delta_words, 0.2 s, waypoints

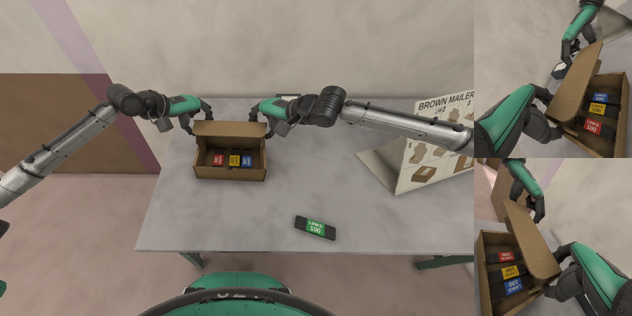R 73 370 413, -18 96 22, -60 -28 75, 44, tips 13 17 124, 24 76 125, 6 76 125, -10 40 66, -22 39 60. L -112 368 422, 20 96 20, -69 28 -67, 44, tips 13 -17 125, 24 -76 126, 6 -75 126, -10 -40 66, -22 -39 59. Base. Head 0 46. Camera 1320, 0 78 62, 100 0 0

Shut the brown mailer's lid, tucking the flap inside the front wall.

R down 35 near 30 tipaway 8 ccw 3 tipleft 7 close 5t504504500i500499501m500499500r500500499l500500500 L left 3 down 35 near 30 tipaway 7 cw 3 tipright 8 close 3t505496499i500501499m500499500r500500500l501500498 B500500500
